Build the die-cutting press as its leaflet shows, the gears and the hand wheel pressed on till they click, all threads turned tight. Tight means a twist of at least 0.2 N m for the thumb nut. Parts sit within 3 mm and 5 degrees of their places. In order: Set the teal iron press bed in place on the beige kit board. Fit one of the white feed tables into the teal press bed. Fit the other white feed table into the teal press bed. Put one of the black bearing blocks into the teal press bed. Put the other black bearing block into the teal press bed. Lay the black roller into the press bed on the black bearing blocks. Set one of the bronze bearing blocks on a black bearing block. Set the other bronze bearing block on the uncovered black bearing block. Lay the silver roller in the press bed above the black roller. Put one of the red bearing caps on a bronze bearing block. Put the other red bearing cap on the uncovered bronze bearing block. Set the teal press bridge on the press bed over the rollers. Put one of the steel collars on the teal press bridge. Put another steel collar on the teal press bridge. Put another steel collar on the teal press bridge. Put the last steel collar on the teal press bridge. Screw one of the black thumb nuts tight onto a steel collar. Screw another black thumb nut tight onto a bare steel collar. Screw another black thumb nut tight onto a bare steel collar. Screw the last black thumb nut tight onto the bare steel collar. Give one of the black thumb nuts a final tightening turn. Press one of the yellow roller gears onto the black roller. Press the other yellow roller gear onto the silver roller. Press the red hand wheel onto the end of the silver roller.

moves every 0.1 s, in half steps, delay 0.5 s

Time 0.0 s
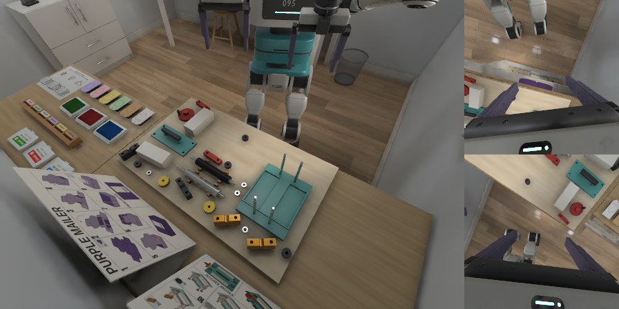C554 R491598436500600500402500521128e441542491 L562607412500600500598500479128e633558427

hold
B504500500
B514500499
B527500499
B539500499
B550500498
B557500497
B560500497
B561500498
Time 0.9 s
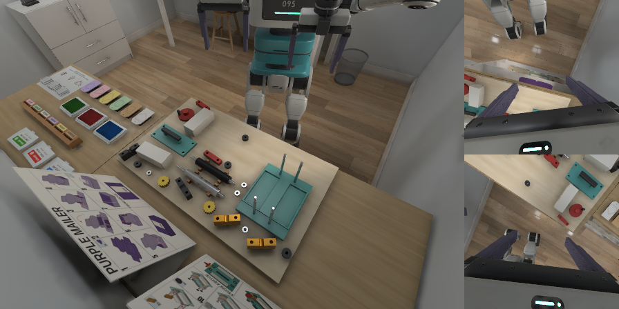C554 R490597433500600500402500521128e441542489 L561606409500600499598500479128e632558425

B559500498
B553500498
B544500498
B533500499
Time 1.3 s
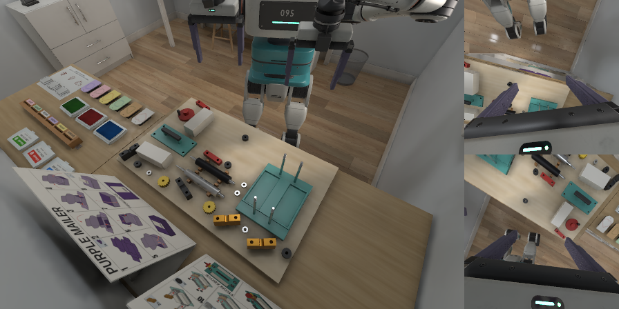C554 R484598410500600500402500522128e436542469 L555607386500600500598500479128e628558404

B521500499
hold
hold
hold
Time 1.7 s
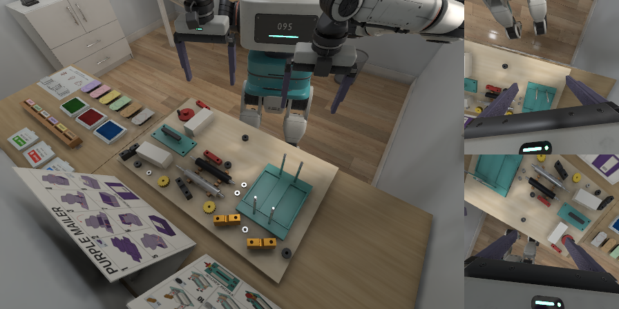C554 R478598386500600500403500522128e431542445 L549607361500600500598500478128e621558378

hold
hold
hold
hold
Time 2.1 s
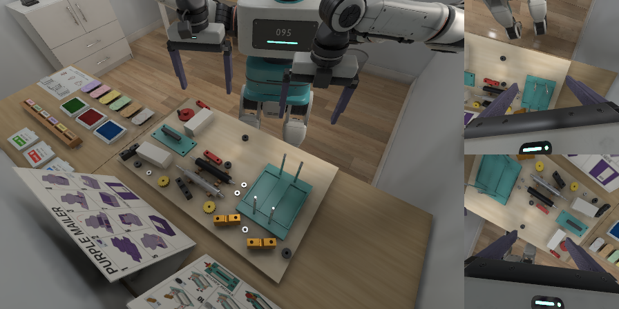C554 R476598378500600500403500522128e428542435 L547607353500600500598500478128e619558368

L499502497500488500460
L500504496500472500460
L499506493500458500460
L500508491500448500500
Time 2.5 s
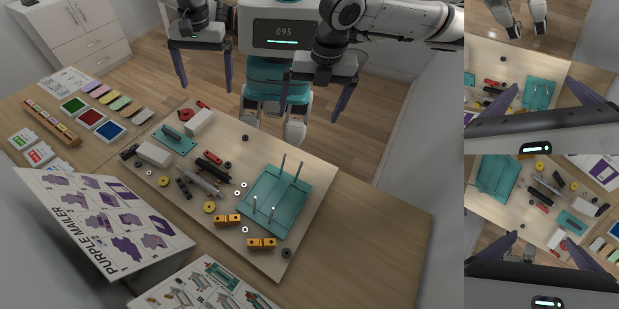C554 R477598379500600500403500522128e428542435 L547607354500600500597500478128e619558368

L499508490500440500500
L499508490500436500460
L499510490500436500460
L499510490500438500460e500488504
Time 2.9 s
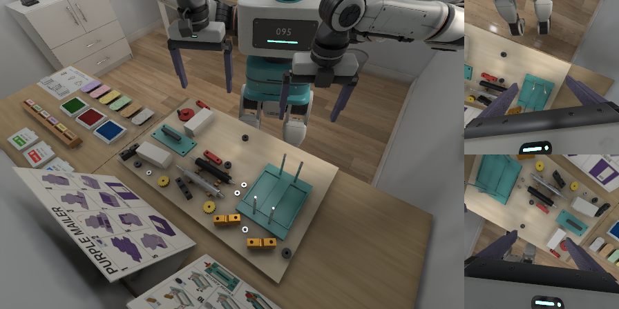C554 R477598379500600500403500522128e428542435 L547607353500600500600500492128e619557368

L499508490500438500460
L499508490499436502463
L497510489499436502500
R502502497500500500460 L500510488500436500500
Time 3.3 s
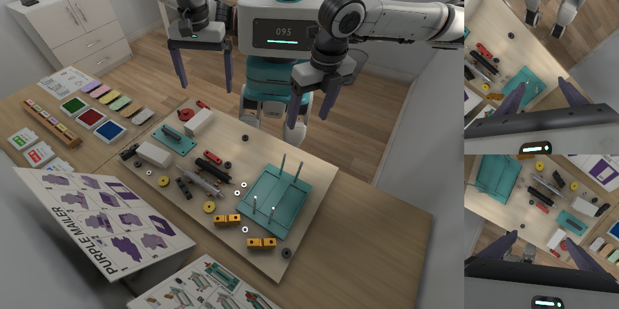C554 R477598379500600500403500522128e428542435 L547609351500600500593500538088e619557368

R508508482497500501460 L499508490500436500500
R517514461495498502460 L499508490500436500500
R530524434491496500460 L499508490500436500500e497488505
R537532413488496500460 L500508488500436500500
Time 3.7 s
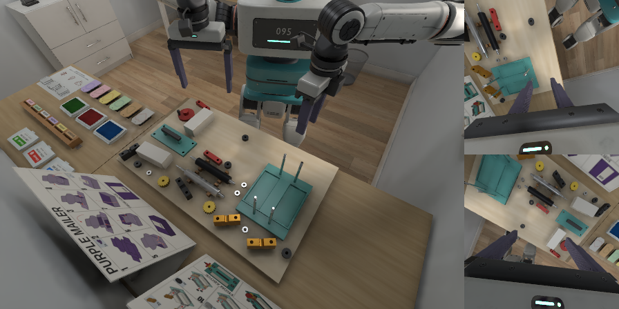C554 R477598379500600500403500522128e428542435 L547611349500600500564500577044e618555369

R541536402487496502460 L500508488500436500500
R544538396486494501471e553506438 L499510490500436500500
R545538395483494502500 L499510490500436500500
R545536395483494502500 L499508490500438500500
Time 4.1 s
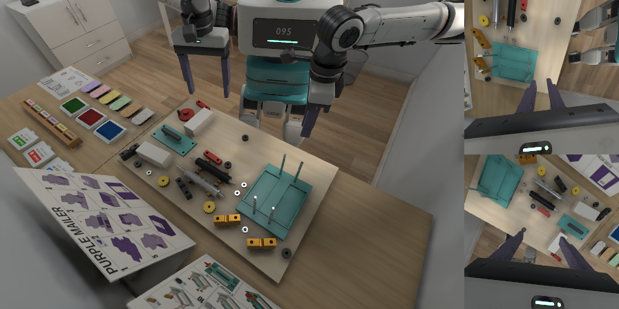C554 R479600373500600497402500522087e430542432 L546613347500600500520500598028e618554369

R546538393485494503500 L499508490500438500500
R546538393485496503500 L500510488500436500500
R546538393483496502500 L500510488497436501500e495488504
R545536395483496502500 L499508490498436499500e494486506
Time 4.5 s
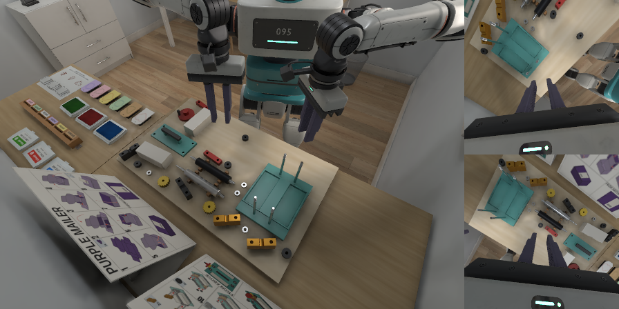C554 R488608351499599488402501518028e440543419 L546615344500600500471500596028e617552370

R542534400485494503500 L498508492500436500500e494490503
R539532410486494501500 L499510490500436500500e494494503
R529524432487496502500 L500510488500436500500e494494503
R519514453 L499508490500436500500
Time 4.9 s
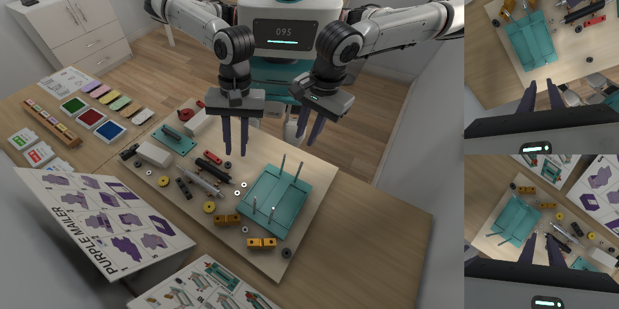C554 R498616328497598478401500514028e454549405 L546617342500600500430500571028e616552370

R509506475495500502500 L499506490500436500500
L499508490500436500500
R498500499498500499500 L499508490500436500500
L499510490500436500500
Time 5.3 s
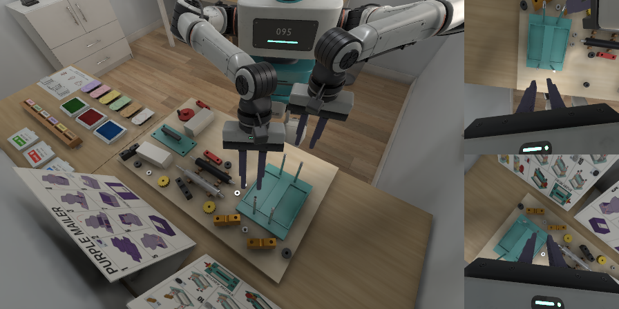C554 R507624308497595469401500510028e470558394 L546619340500600500404500529028e614549371

L499510490499438502500
L499508490500438500500
L499508490500436500500
L499510490498436499500e487488507
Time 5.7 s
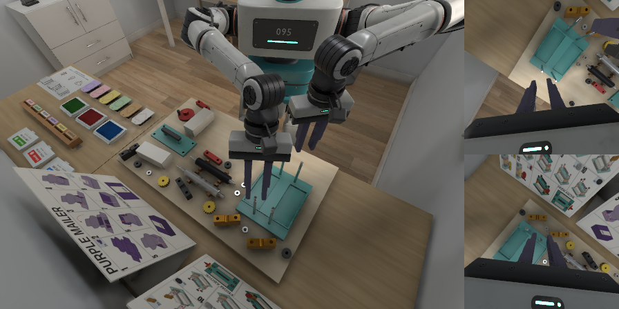C554 R509625303496594466400499510028e476562392 L545621337500600500402500480028e612548371

L499508490500436500500e485488506
L499506490500436500500
L500508491500440500500
L500508491500446500500
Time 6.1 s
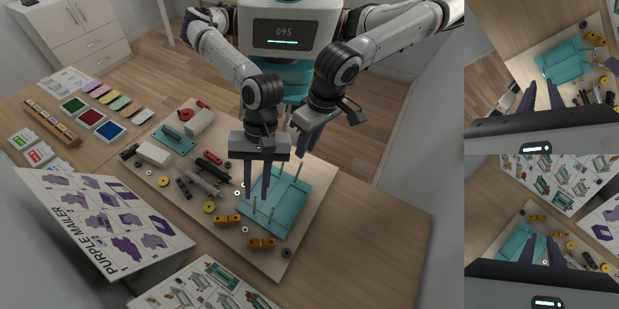C554 R509625303497594466400500510028e476562392 L545623335500600500423500437028e611547372

L499506493500458500500
L498504495500470500500
L499502497500484500500
hold
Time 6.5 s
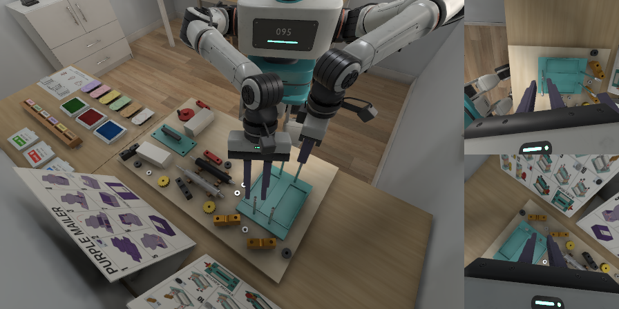C554 R509625303497594466400500510028e476562392 L545625333500600500462500408028e608545373

L500500500
hold
hold
hold
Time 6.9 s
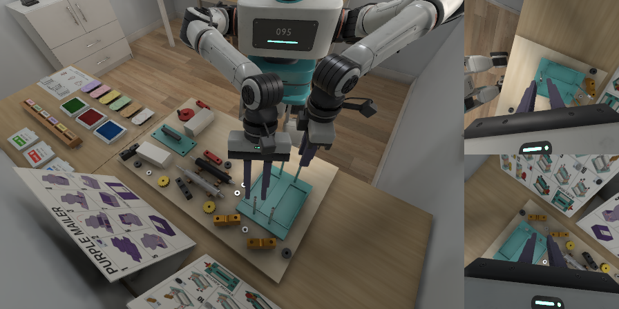C554 R509625303497594466400500510028e476562392 L545626332500600500490500401028e606545373

hold
R502522501 L502524501
R501548503 L503550504
R499566502 L502566501
R498568499 L500568500
R500558500 L500558500
R500544500 L500542500
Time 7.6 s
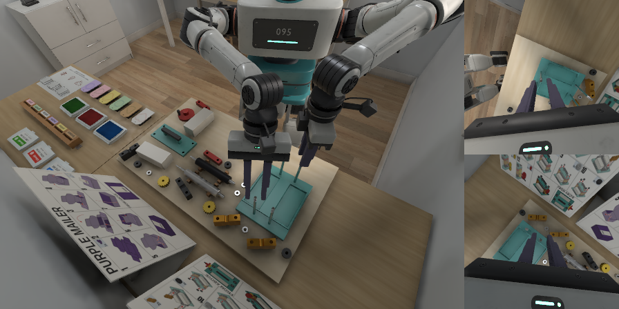C554 R509625303497594466400500510028e476562392 L545627332500600500490500400028e606545373

R500524500 L500522500
hold
L500500500
R500498500500502500472 L500500500500502500472
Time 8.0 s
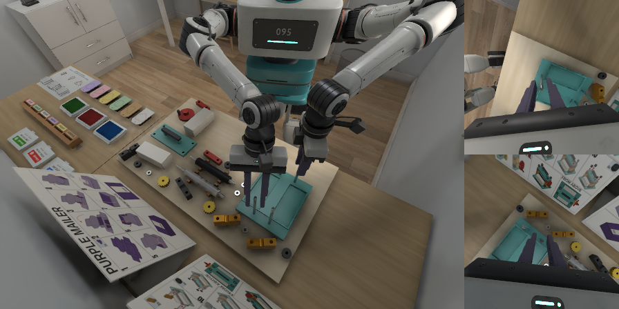C554 R509640304497594466400500510028e474567391 L545641332500600500490500400028e606549370

hold
hold
hold
hold
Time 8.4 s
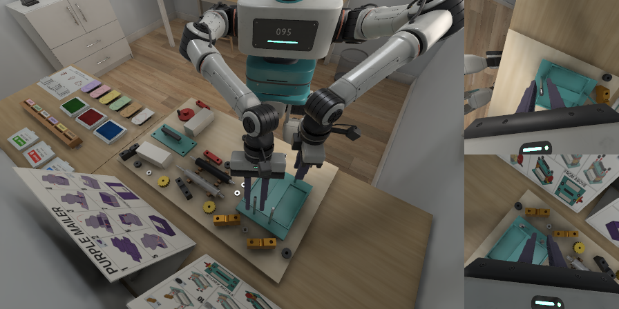C554 R509644304497594466400500510028e473570390 L545645332500600500490500400028e605552369

hold
hold
hold
R500490500 L500492500
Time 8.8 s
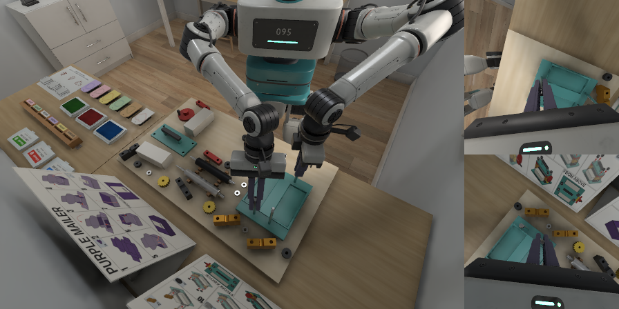C554 R509644304496594466401500511007e474570390 L545645332500600500489500401007e605552369

R500480500 L500480500
R502462501 L500462500
R500442504e503470506 L502444501
R497436517495508502500e493454512 L504440505497508501500
R497436535495518502500e482452515 L510440510496518500500
R494458543498524499500e484462512 L513458510498524499500
R493472542497528501500e490464513 L513472501500528500500
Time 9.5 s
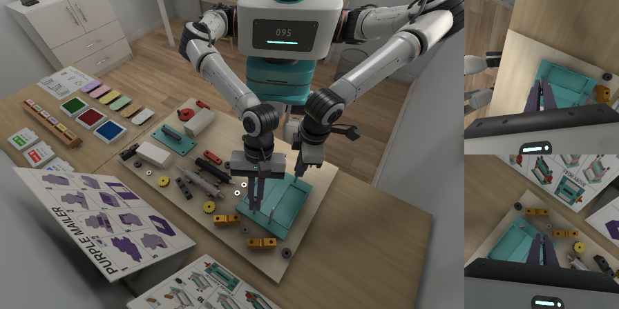C554 R509644304497594467401500511008e473569391 L545645332500600501489501401007e606551369

R494484543497528501500e493468512 L513486498500530500500
R494482543497528501500e498472508 L513486498499528502500
R496480544497528501500e502472508 L510484499497528501500
R498482545499530502500e504476509 L508484498498530499500
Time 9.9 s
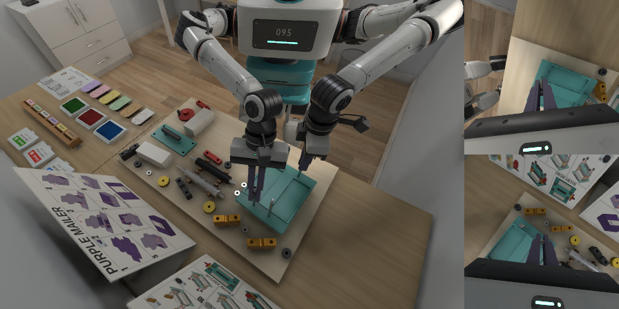C554 R508635308493594467402500520008e472563392 L547636333500600501480501402007e608548371

R498484545500530500500e507476508 L506486497500530500500
R500484546500528500500e507476508 L506486497500530500500
R501484547497528501500e508478507 L505486498497528501500
R504484546497528501500e510480506 L505486498497528501500
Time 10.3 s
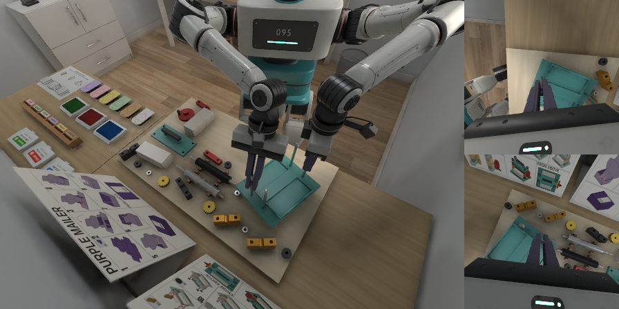C554 R507635316486594469409500542008e470557395 L550636331500600500459500409007e611549371

R504484546500530500500e514478508 L504486497498530499500
R507484545500530500500e515482506 L502486497500530500500
R507484545499528502500e515484506 L499486497499528502500
R510484544499528502500e515484506 L499486497497528501500
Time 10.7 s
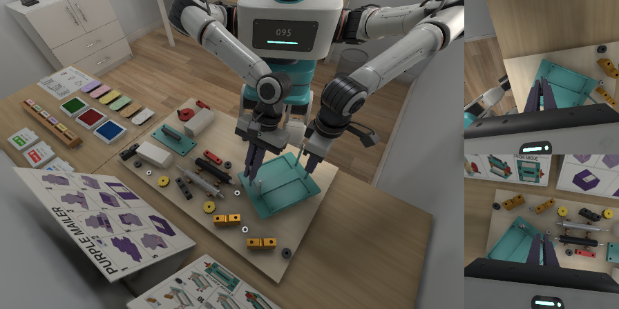C554 R506636325479594474421500561008e470553397 L552636330500600501438501421007e613551370

R511484545500528500500e515484506 L497486498498530499500
R511486545500530500500e516486504 L497486498498530499500
R514486545500530500500e518486505 L496488500498528499500
R515486543499528502500e518488505 L493486501497528501500
